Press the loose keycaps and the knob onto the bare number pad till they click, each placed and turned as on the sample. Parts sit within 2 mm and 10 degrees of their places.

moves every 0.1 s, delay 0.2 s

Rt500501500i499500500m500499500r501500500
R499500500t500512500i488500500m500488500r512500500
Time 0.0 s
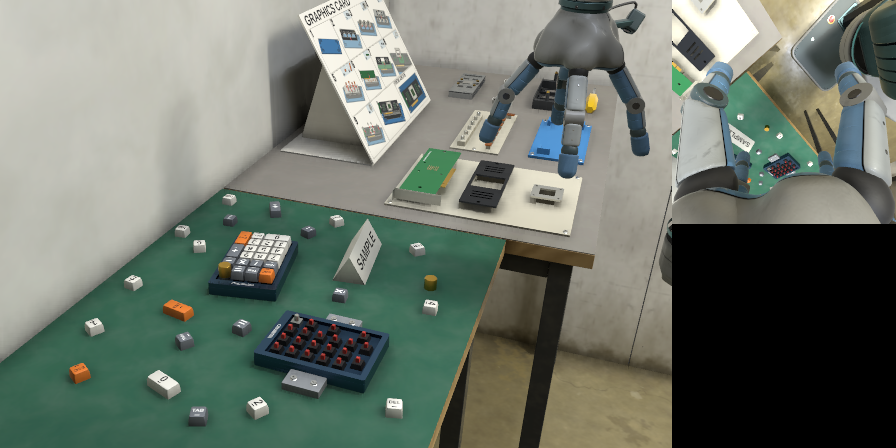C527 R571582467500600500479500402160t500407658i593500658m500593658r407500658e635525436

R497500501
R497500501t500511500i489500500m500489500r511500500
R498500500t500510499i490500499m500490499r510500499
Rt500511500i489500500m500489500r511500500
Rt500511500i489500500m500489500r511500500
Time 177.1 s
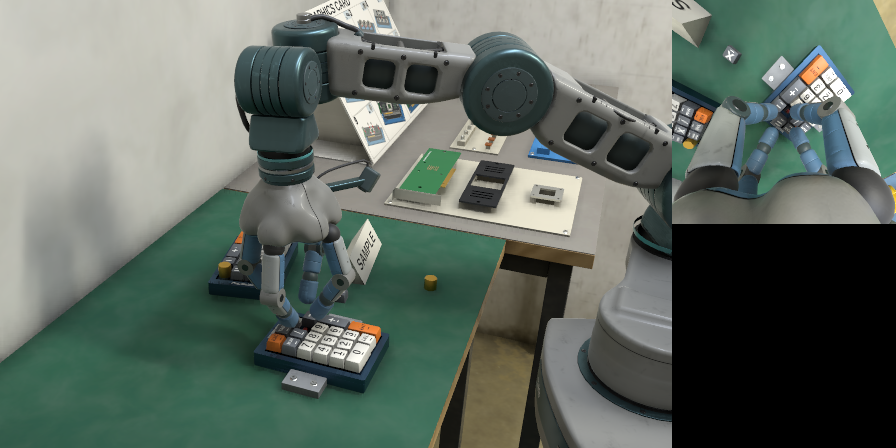C527 R489619428508600497464500407031t500475657i525500657m500525657r475500657e544559447

R502503499m500501500r499500500
R500504501
R498506501
R497508501
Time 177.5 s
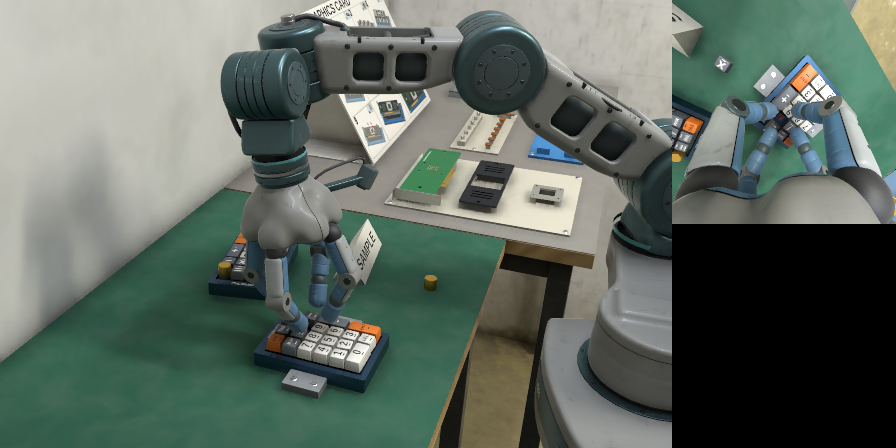C527 R492620426516599494464500407033t500474657i526500657m500526657r474500657e542554448

R498511501
R499510500r495500503
Rr492500504
Rm500501501r491500505
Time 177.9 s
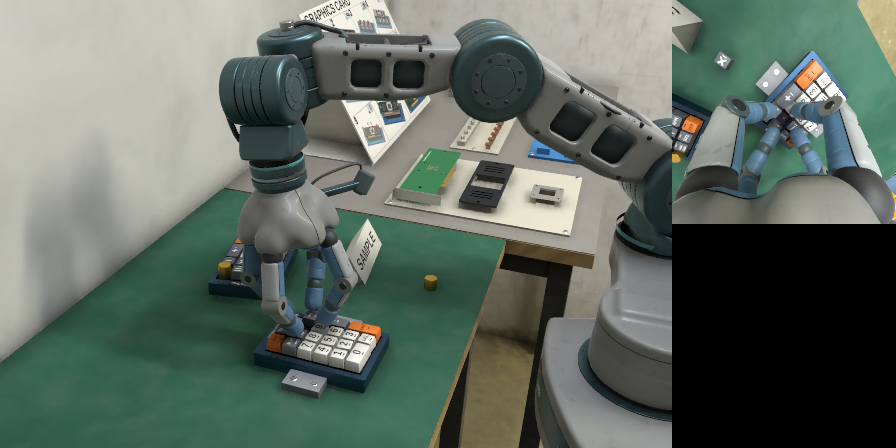C527 R490622427515599494464500407033t500474657i526500657m500526657r479500654e541556448

Rr490500505
Rr488500506
Rr487500506e504501497
Rm500501502r486500507e508498495
Rm500502502r484500507e511496493
Rr483500507e512495492
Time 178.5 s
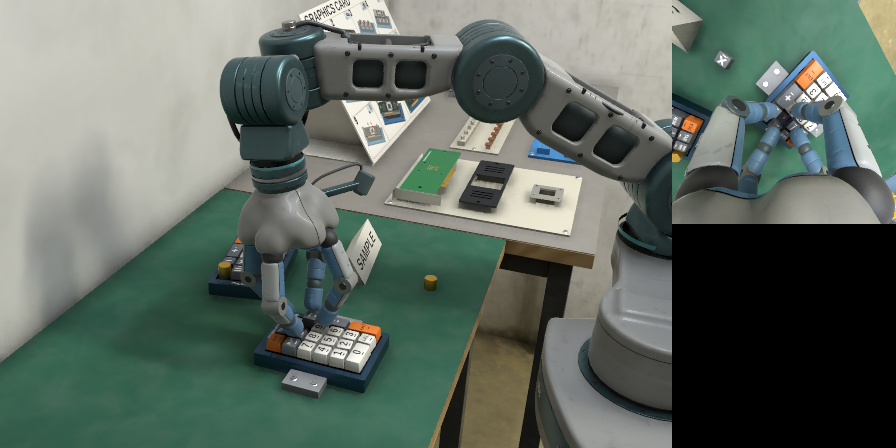C527 R490622427514599494464500407033t500474657i526500657m500526657r480500654e542556448

Rr481500507e510494492
Rr480500507e506492494
Rr479500507e504490494
Rm500503501r478500507e503482495
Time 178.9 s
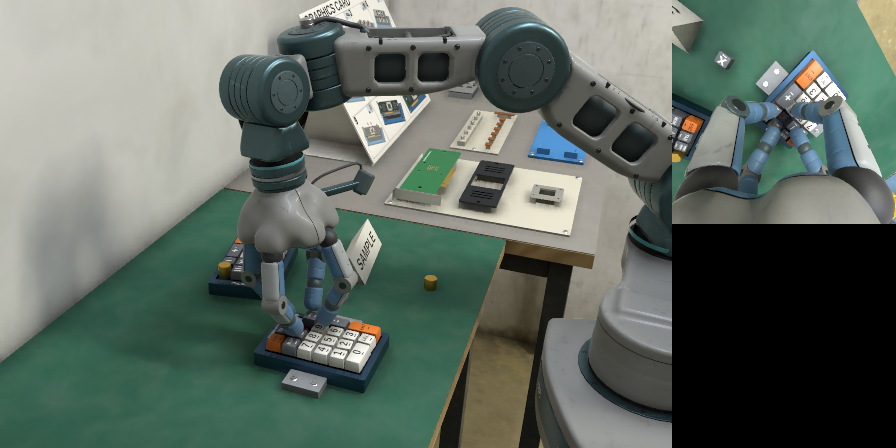C527 R490622427514599494463500407033t500474657i526500657m500526657r480500655e547552445

Rr476500508e499482497
Rr475500508e496483499
Rr474500508e494481501
Rm500503501r473500508e492480502
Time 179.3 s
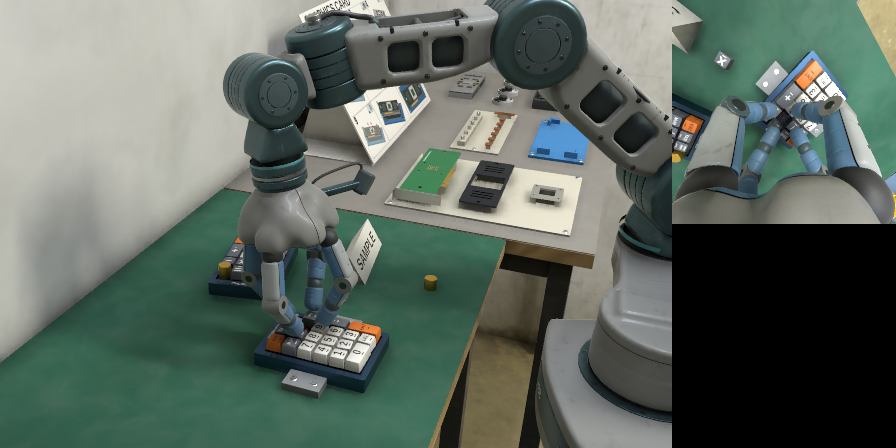C527 R490621427514599494463500407033t500474657i526500657m500526658r479500655e549544444

Rr472500508e490483501
Rr471500508e489486500
Rr469500508e489485500
Rm500499499r468500508e488487498
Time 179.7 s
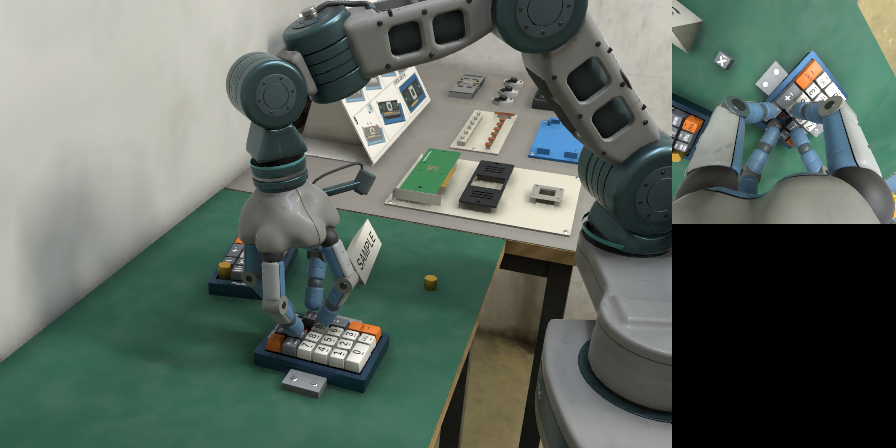C527 R490621427514599494464500407034t500474657i526500657m500527658r479500656e548535445

Rr467500508e488488496
R500507501t500505500i495500500m500493499r490500506
R500501504502500499500r498500503e499493497
R503495509505499502500t500505500i495500500r500500502
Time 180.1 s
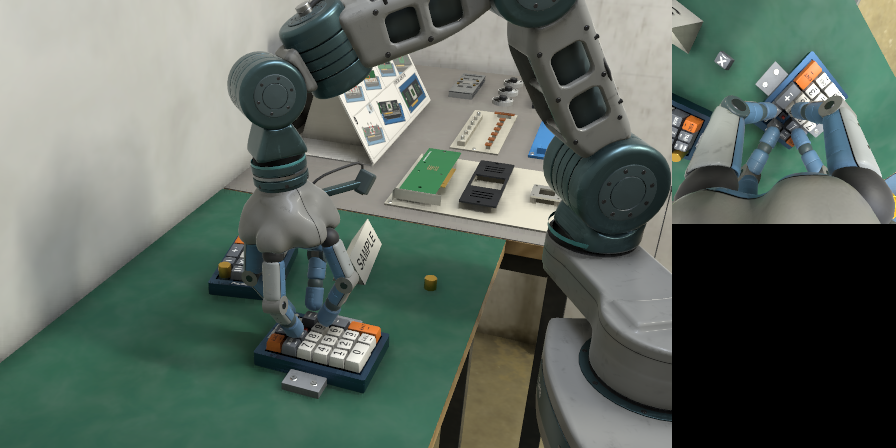C527 R490621427514599494464500407035t500474657i526500657m500528658r478500656e545529444

R506491518512499507500t500505500i495500500m500495500r503500501
R510489525519499511500t500505500i495500500m500495500r506500499
R513493530526499515500t500505500i495500500m500495500r506500500
R512500532530498518500t500505500i495500500m500495500r506500500
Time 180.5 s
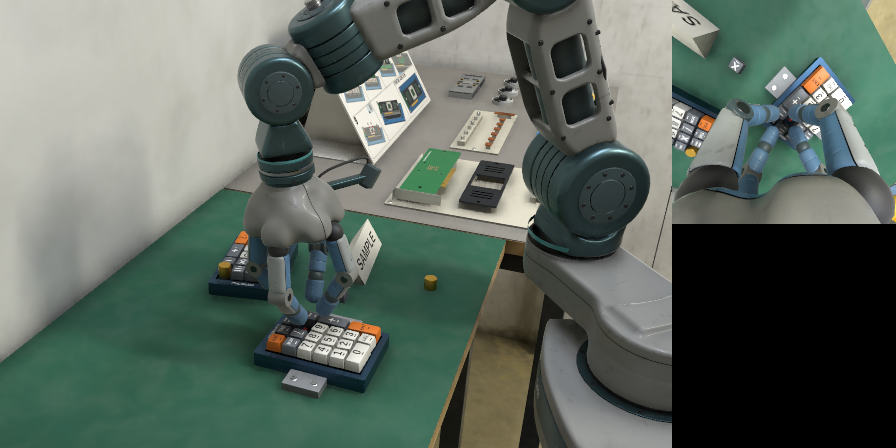C527 R491620431509600503464506407023t500480657i521500658m500521657r478500658e550525443

R511504529529498518500t500505500i495500500m500495500r505500500
R508506523525499515500t500505500i495500500m500495500r506500500
R504508514519499511500t500505500i495500500m500495500r506500500
R502508507513499507500t500505500i495500500m500495500r506500500
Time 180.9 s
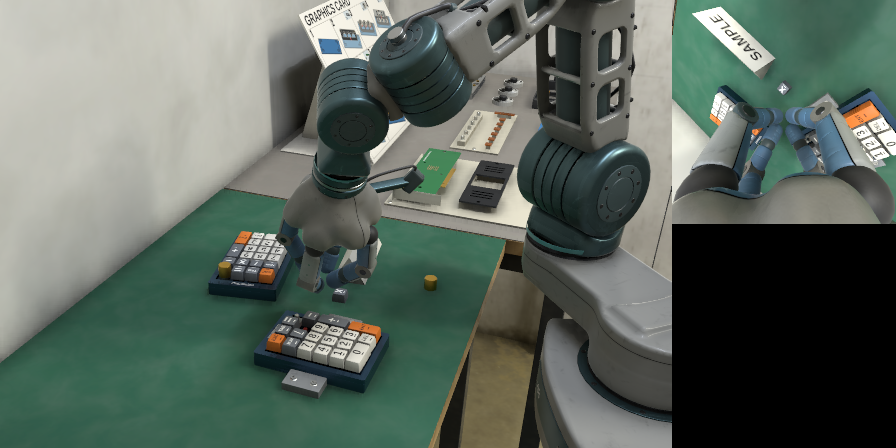C527 R496619445486591540461532413011t500486658i515500658m500516658r485500658e560523440

Rt500506500i494500500m500495500r506500500
Ri493500499m500494499r506500498
R500501500t500504498i495500498m500495498r506500497
Rt500507496i491500495m500491496r510500495
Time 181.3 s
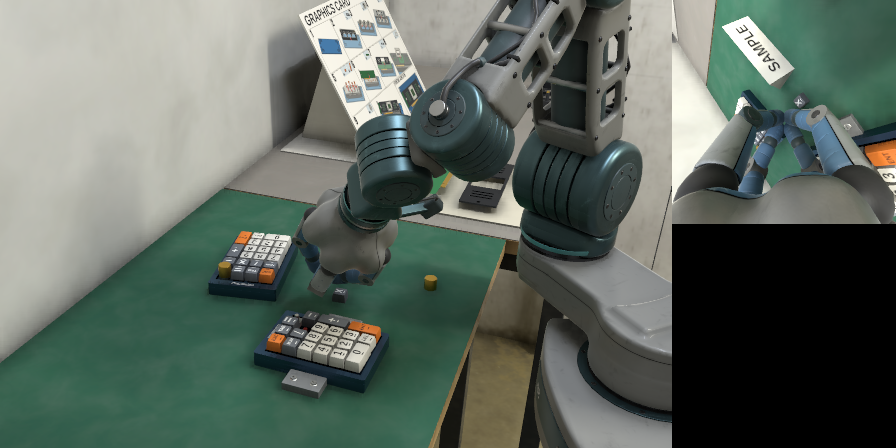C527 R497621450475579556458543420004t500489659i512500659m500512659r488500659e557523435

Rt500508496i491500495r511500495
R503503502
R508510506t500507497r510500496
R511512508
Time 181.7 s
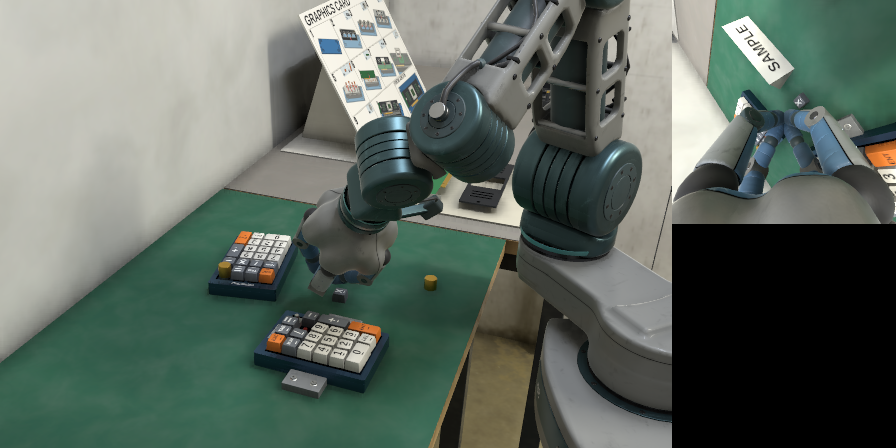C527 R497621450475579556458543420002t500490659i511500659m500511659r489500659e557523435

R509509507i492500496r509500495
R505506505t500506497r509500495
R502505502
R502504499500500500500m500493496
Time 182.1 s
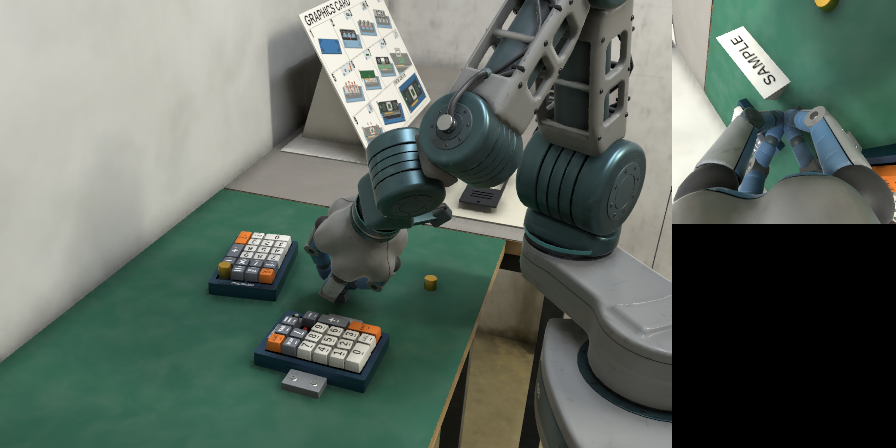C527 R500625452475579556458544420002t500490659i511500659m500511659r489500660e558524435

R505504498i493500496r508500495
R510504496t500505497
R516504494i494500497e510501499
R519503493m500494497r508500496e513501499
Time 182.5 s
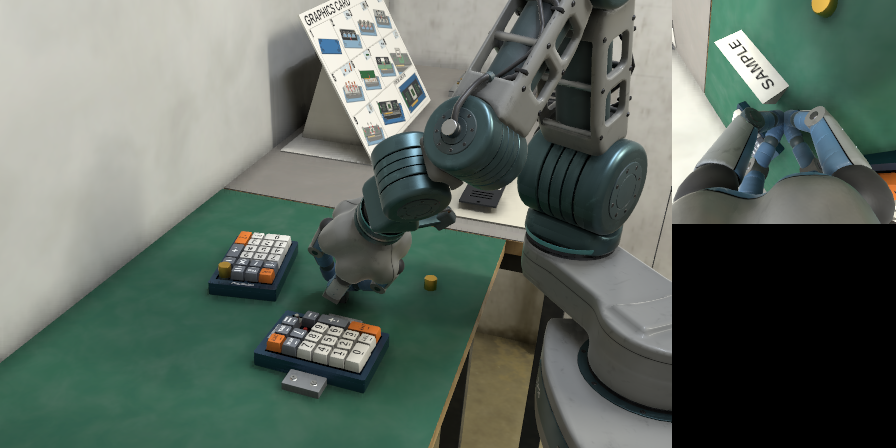C527 R502626453475579556458543421001t500490659i510500658m500510658r489500659e558524435

R521503493i495500497e514501499
R517503494t500505497e512501500
R513503495t500504497m500495497
R508502497i495500497
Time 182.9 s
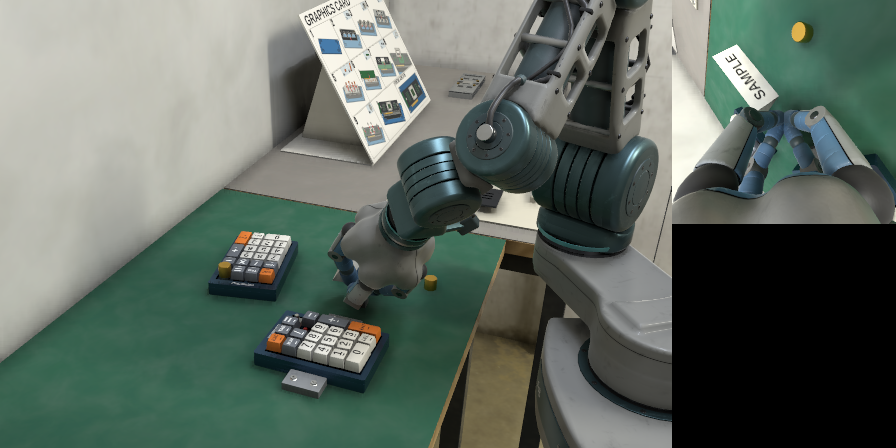C527 R509626450474578556458543421001t500490659i510500658m500510658r489500659e564524435

R504500499r507500496
R502496500t500502498i497500498m500497498r505500497
R500492500t500494499i506500499m500505499r496500498
R500492500499500499500t500484500i514500500m500514500r486500499
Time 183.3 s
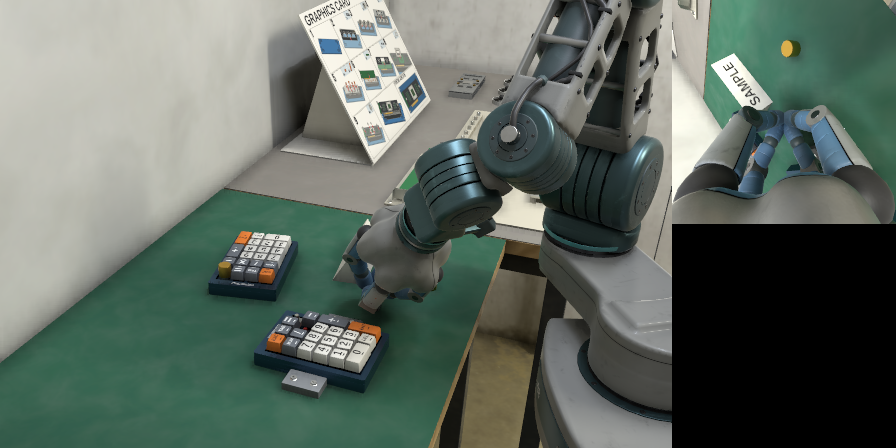C527 R513626449475579556458543420002t500490658i511500658m500511658r489500659e567523436

R500495500496500498500t500482500i517500500m500516500r483500499
R500498500490499495500t500487500i513500500r486500500
R499499501481498490500t500495500i506500500m500506500r493500500
R499500502473498487500t500501500r498500500
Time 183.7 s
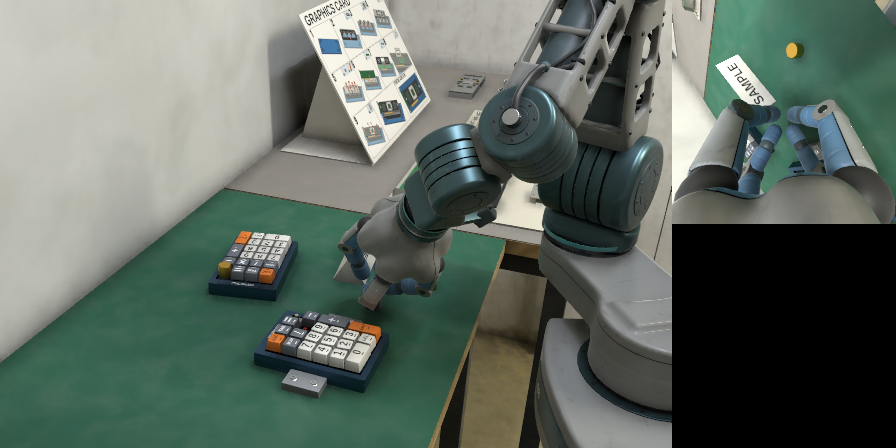C527 R513623449476581554459542419025t500477658i522500657m500521657r479500657e569522439

R499500502468497485500i499500500r501500500
R498499503471497487500
R498498503479498492500m500499500
R499499502487499495500
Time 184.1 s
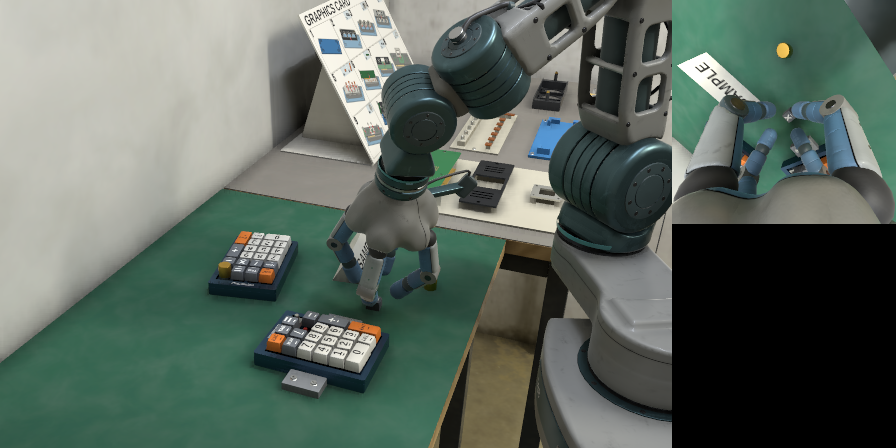C527 R513624448492597521467518407035t500473657i528500657m500527658r473500657e576521448

hold
Ri499500500
Rt500501500r501500500
hold
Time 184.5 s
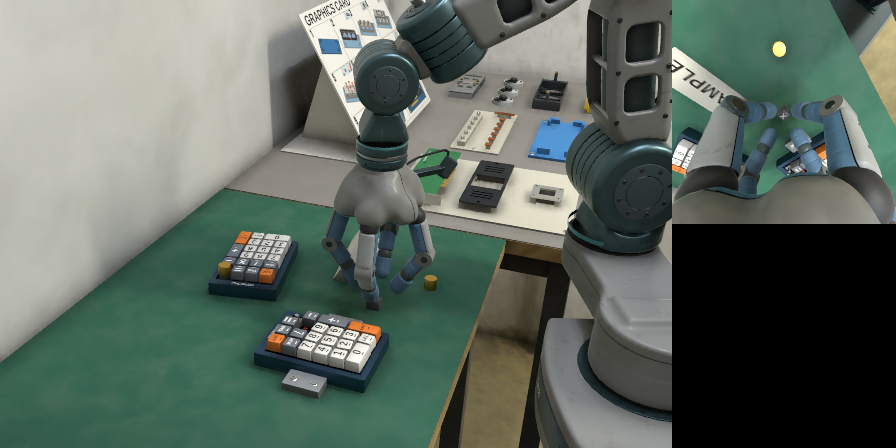C527 R513623448500600500470501405034t500473657i527500657m500526658r474500657e575522450

R500506500t500502499i498500499m500497499r503500499
R500516500500502500500t500505498i493500497m500492497r507500497
R500519500t500510500i490500500m500490500r510500500
R499512500t500501500i498500499m500498499r502500499
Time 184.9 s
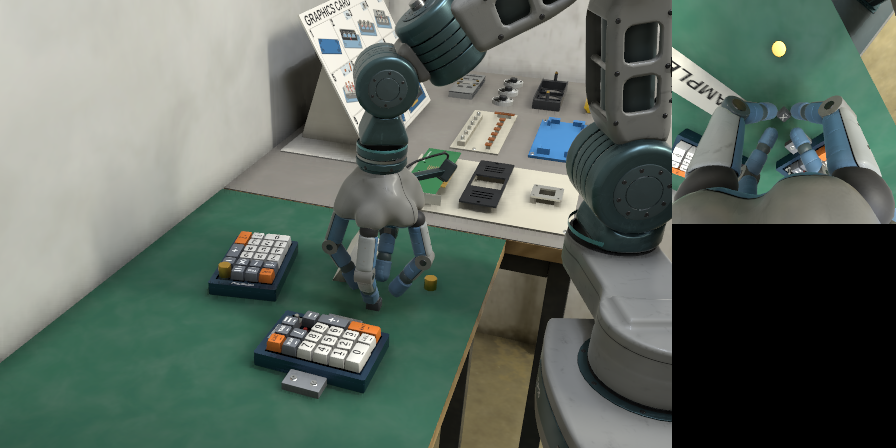C527 R513625448500600500469500405031t500475657i525500657m500525657r475500657e574522450

R500505500t500501502i500500502m500500502r500500502
Rt500503501i497500501m500497501r503500501
Rt500504500i498500501m500497501r502500501
Rt500505499i496500500m500496500r504500500
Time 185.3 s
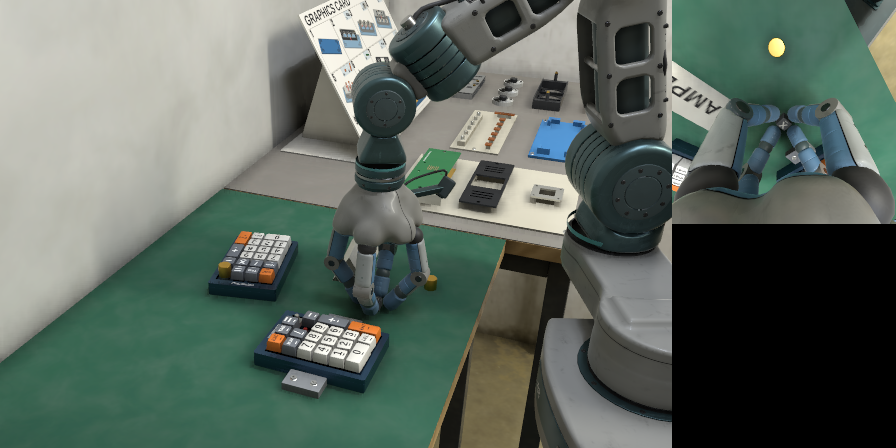C527 R513630448500600500468500405022t500479657i521500657m500520657r480500657e571523450

Ri497500499m500496499r503500499
Rt500505498i493500497m500493497r507500497
Rt500508496i489500494m500488494r511500494
hold
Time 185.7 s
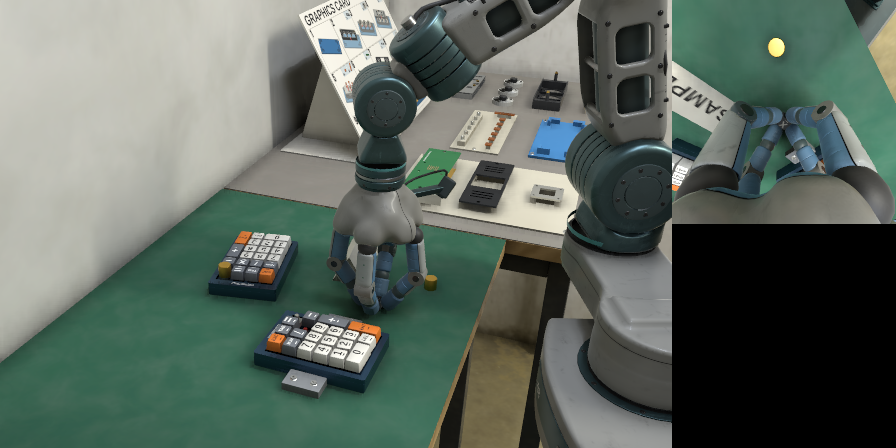C527 R513630448500600500468500405014t500483657i517500657m500516657r483500657e571523450

Ri491500495
R499495499
R498485498
R492476492500501500500
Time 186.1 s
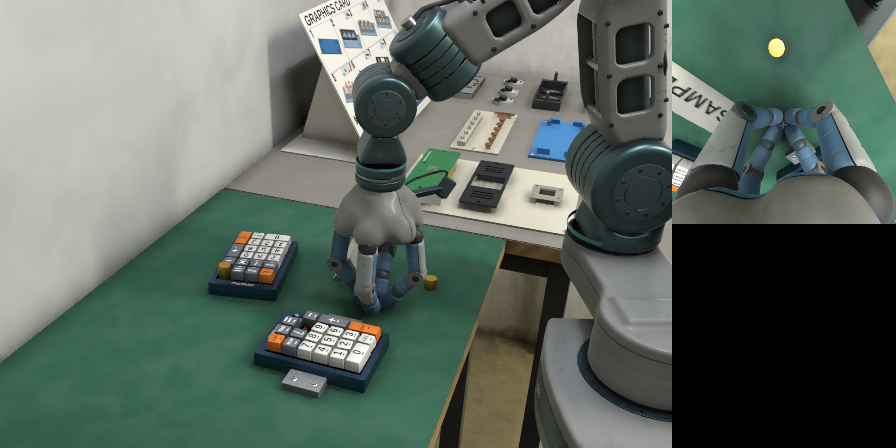C527 R513630448500600500468500405011t500485656i515500656m500515657r485500656e571523450

R483471483
R473476474500501500500
R466487467500502500500
R465497466
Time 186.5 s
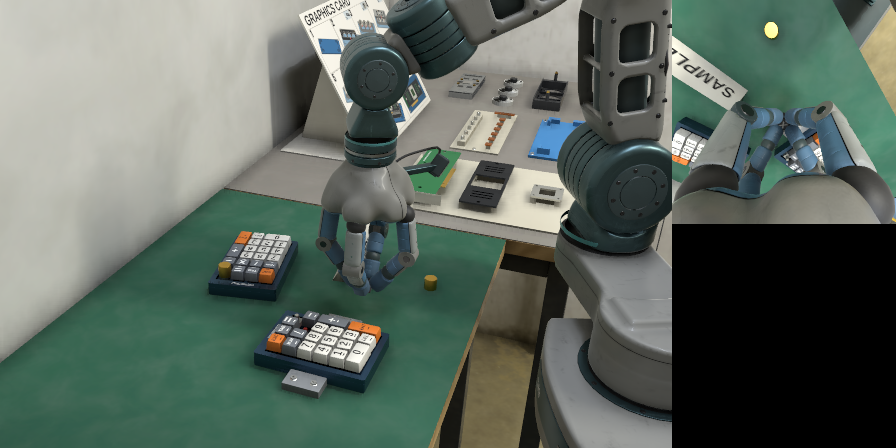C527 R507619443500600500467500406011t500485656i515500656m500515657r485500656e573522449

R470503470500502500500
R478506477
R486508485
R492508493
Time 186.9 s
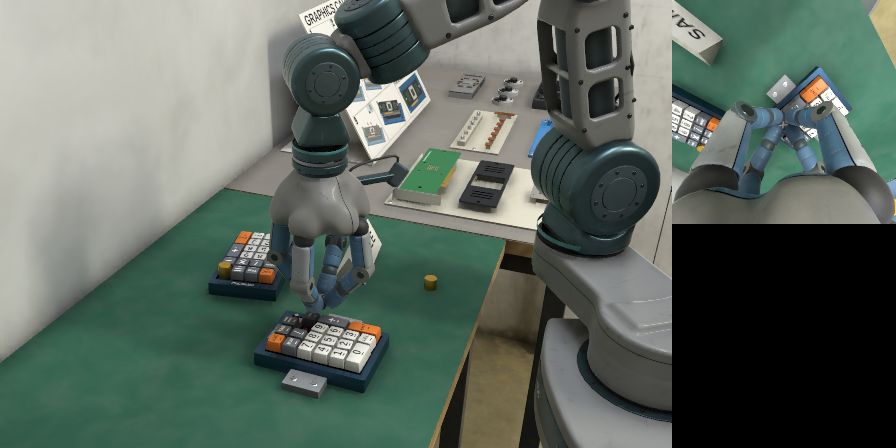C527 R494618430500600501464501407011t500485656i515500656m500515657r485500656e559523445

hold
hold
hold
R500500499
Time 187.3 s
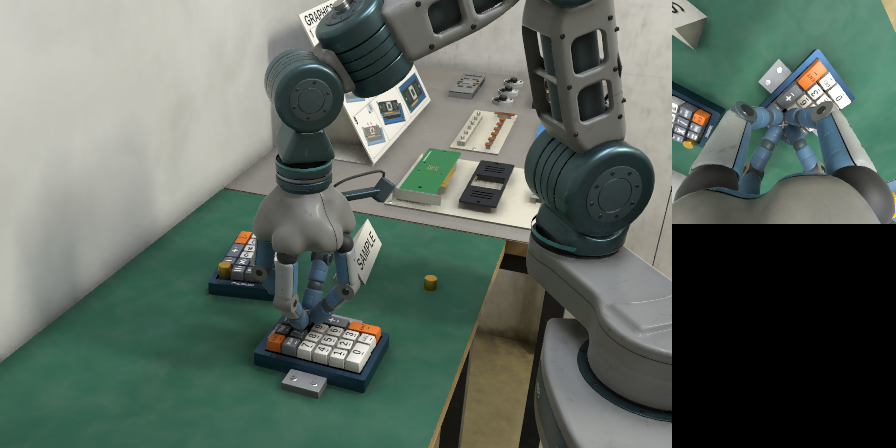C527 R491621427500600501464501407011t500485656i515500656m500515657r485500656e554524443

Rt500505498i494500497m500491496r507500497
R500501499t500502499i498500499m500497498r502500499
R500503499t500499500i501500500m500501500r499500500
Rt500497500i503500500m500503500r497500500
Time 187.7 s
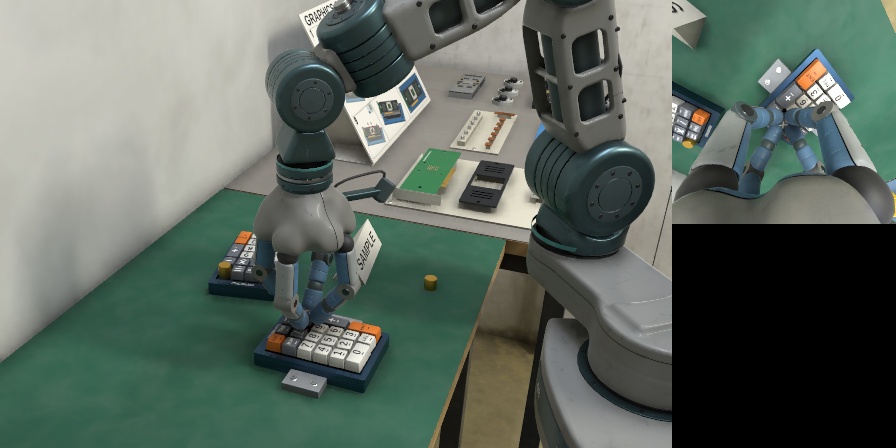C527 R491621427500600500464500407011t500485656i515500656m500515657r485500656e554524443

Rt500496500i504500500m500504500r496500500
R500499500
R500498500499501499500t500494500i505500500m500506500r495500500
R505495498498501495500t500494500i506500500m500507500r494500500
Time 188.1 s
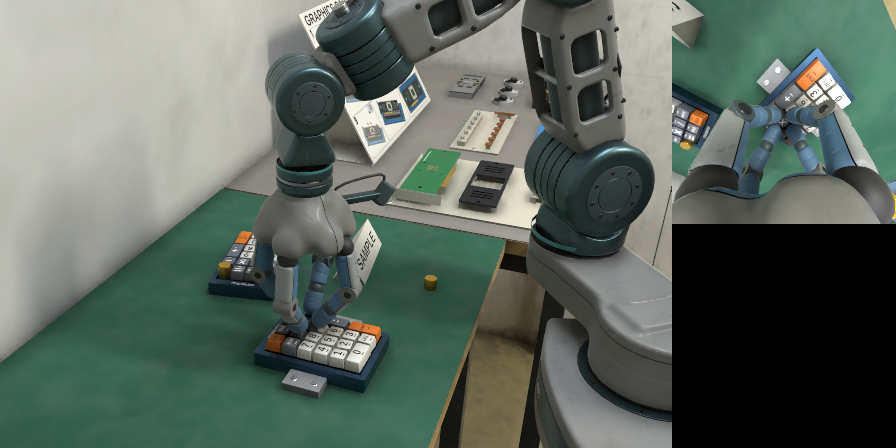C527 R491621426500600501464500407018t500481657i518500656m500519657r481500657e554524443

R509493497497500492500t500494500i506500501
R510495496496499490500t500497501r496500501
R510499496496500490500t500498501e489508503
R506503498497500493500r498500501e492507503
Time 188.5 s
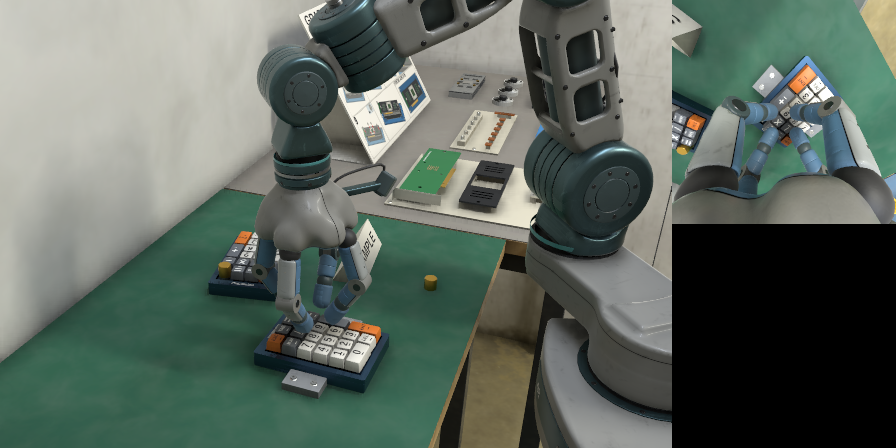C527 R494619425508600497464500407031t500475657i524500657m500525657r476500657e553524443

R503504500
R499505500i501500500
R498506501
R497508501
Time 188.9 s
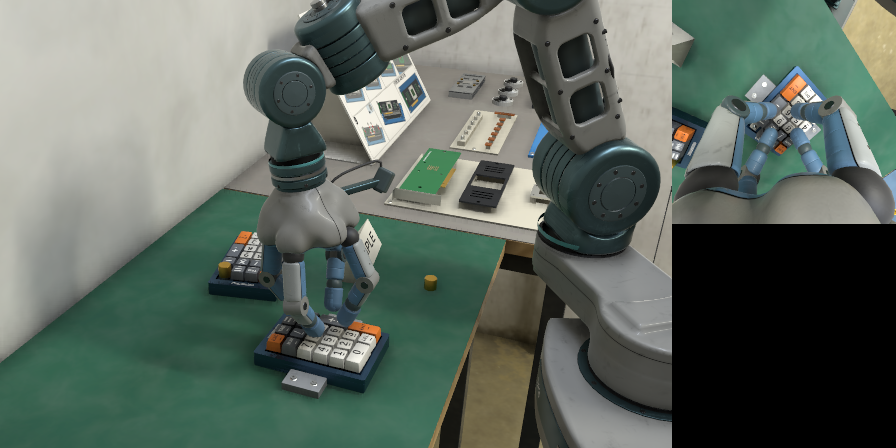C527 R496620424516599494464500407033t500474658i526500657m500526657r474500657e550526444

R497511501
R499510501r494500503
Rr490500505
Rr488500506
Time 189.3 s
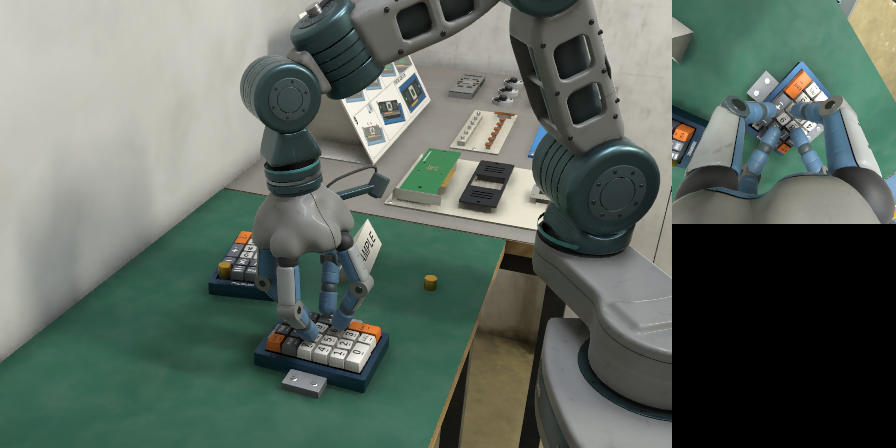C527 R494622425515599494464500407034t500473658i526500657m500526657r481500653e548527444

Rr487500506
R502506500t500501499r489500505
R505500502500500499500t500504498i495500498m500495498r496500502
R510493506t500507497i491500496m500491496r501500500
R518488516500500500500t500508498i489500496m500489496r505500499
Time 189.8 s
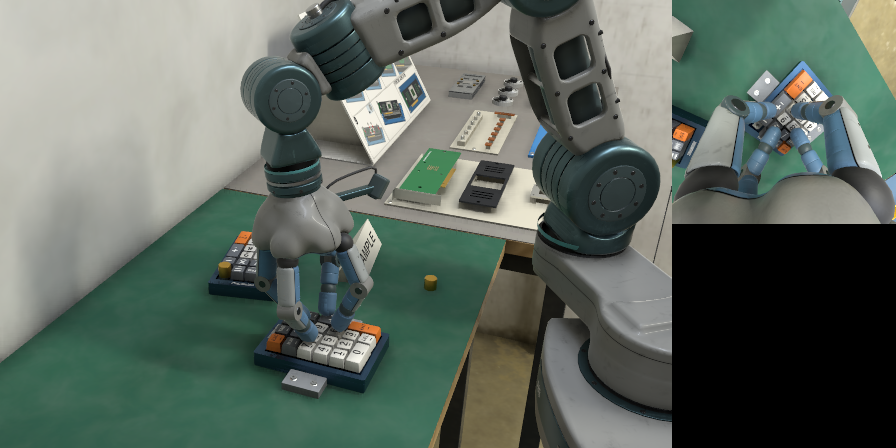C527 R495622425515599494464500407034t500473657i526500657m500526657r481500654e548527444

R526487524501500502500t500505498i492500497m500492497r507500498
R533492530501500503500t500495502i506500503m500506503r494500503
R538497534502500504500
R540499537502500504500
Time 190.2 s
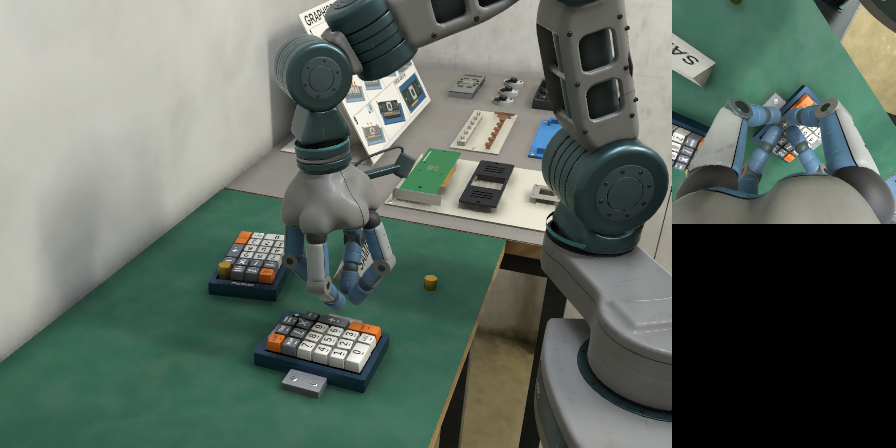C527 R503618433513599495464500407016t500481655i516500653m500516653r483500654e558524447

R540500537502500504500t500498501
R537501534502500504500
R534503531502500503500
R528507525502500503500
